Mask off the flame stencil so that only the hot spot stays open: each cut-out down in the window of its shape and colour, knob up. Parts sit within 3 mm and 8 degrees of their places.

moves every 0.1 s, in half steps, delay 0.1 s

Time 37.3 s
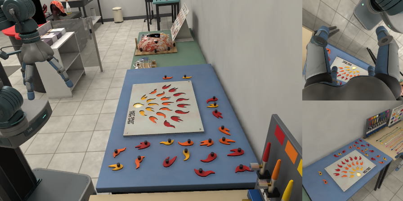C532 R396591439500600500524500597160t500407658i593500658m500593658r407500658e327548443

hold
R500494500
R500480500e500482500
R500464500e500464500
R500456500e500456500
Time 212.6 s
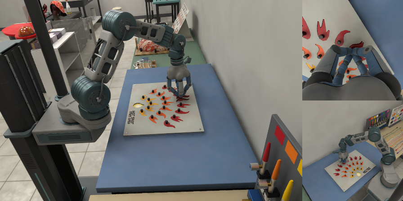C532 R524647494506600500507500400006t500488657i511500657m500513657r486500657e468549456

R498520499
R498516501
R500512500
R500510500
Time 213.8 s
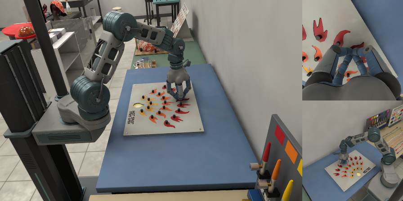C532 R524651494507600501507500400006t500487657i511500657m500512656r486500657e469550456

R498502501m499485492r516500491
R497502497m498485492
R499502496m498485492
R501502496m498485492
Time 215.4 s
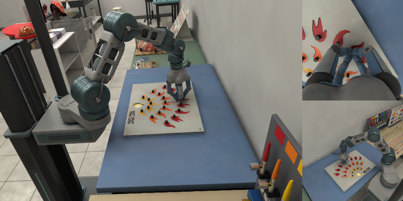C532 R524652494507600501507500400006t500488656i512500657m500513657r486500657e469550456

Rm498485492
Rm498485492
Rt500507497i488500494m499488494r512500494
Rt500502499i496500498m499496498r504500498
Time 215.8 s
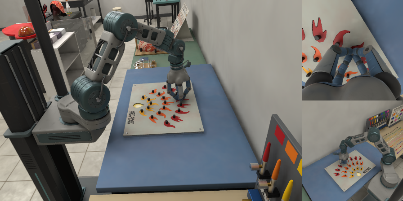C532 R524652494507600501507500400007t500487657i512500657m500513657r486500657e469550456

Rt500499500i501500500m500501500r499500500
Rt500497500i503500500m500503500r497500500
Rt500495500i505500500m500505500r495500500
hold
Ri505500500r498500500
Rt500498500m500502500r499500500
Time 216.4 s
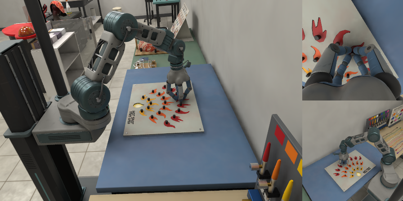C532 R524652494507600501507500400016t500482657i517500658m500518657r481500657e469550456

R500496500
R502482499500500506500m500501500
R502464499497500513500i501500500r499500500
R502446499499500511500e499498490
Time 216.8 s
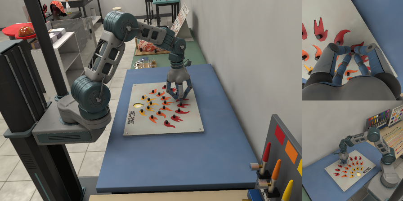C532 R524649494504600500507500400019t500481657i519500658m500519657r481500657e470550456

R500434500t500499501
R489432497
R482444497
R486468495
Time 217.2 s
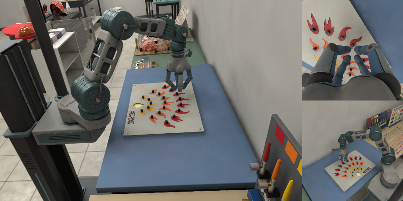C532 R522636494501600500507500400020t500480658i520500658m500519657r480500657e467548453

R495488497
hold
hold
R484470496t500494500i506500500m500506501r494500501
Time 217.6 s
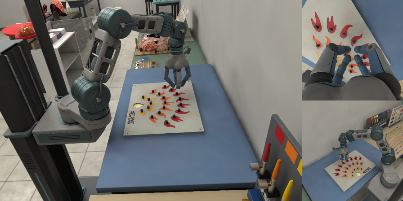C532 R521633493500600500507500400021t500480658i520500658m500519657r480500657e465546452

R466440491t500483500i518500500m500518501r482500501
R449420487t500474500i529500500m500529500r471500500
R444416484t500470500i535500500m500535500r465500500
R451422487t500475499m500526499
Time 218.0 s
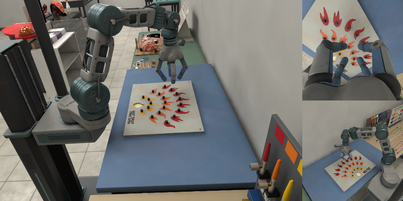C532 R513620491501600500507500400059t500460658i539500658m500539658r461500658e459542448

R464438489
R480466495
R494490500499500502500
hold
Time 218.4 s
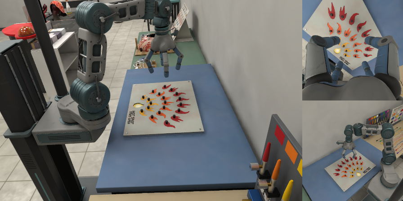C532 R507609490501600500507500400099t500440657i559500658m500559657r441500658e451538443

hold
hold
hold
hold
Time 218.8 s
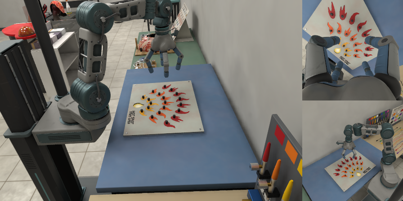C532 R507609490500600500507500400100t500440657i560500658m500559657r441500658e451538443

hold
hold
hold
hold
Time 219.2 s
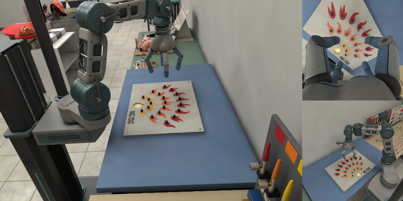C532 R507609490500600500507500400100t500440657i560500658m500559657r441500658e451538443

hold
hold
hold
hold
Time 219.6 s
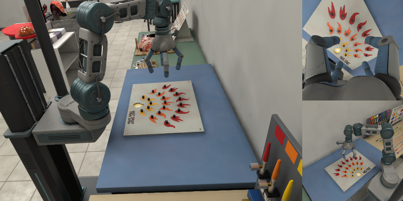C532 R507609490500600500507500400100t500440657i560500658m500559657r441500658e451538443

done
